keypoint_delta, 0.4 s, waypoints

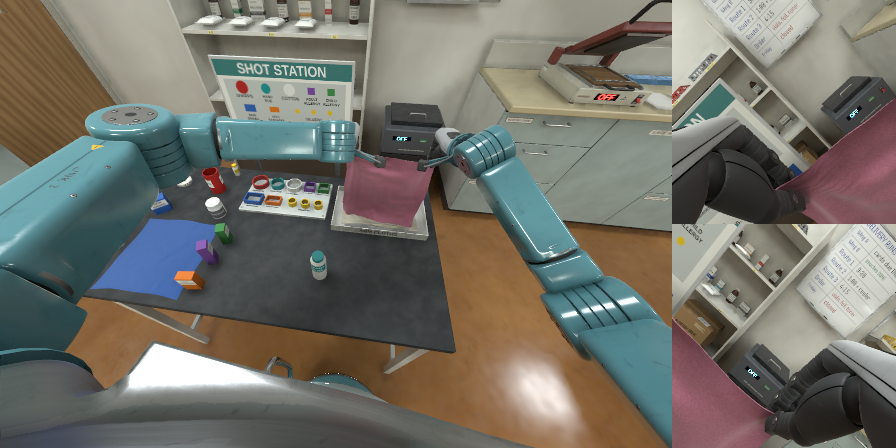R 256 359 500, 6 92 38, 12 -38 92, 0, tips 14 42 125, 21 51 126, 4 49 125. L 38 359 530, 5 93 38, -12 38 -92, 0, tips 15 -39 125, 22 -50 126, 4 -46 125. Base. Camera 609, 0 78 63, 100 0 0

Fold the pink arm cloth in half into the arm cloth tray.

R488474472501501498501502498t501511497i499491497m501497498 L487474472500503494501499503t501486496i499510497m500503498 B500500500
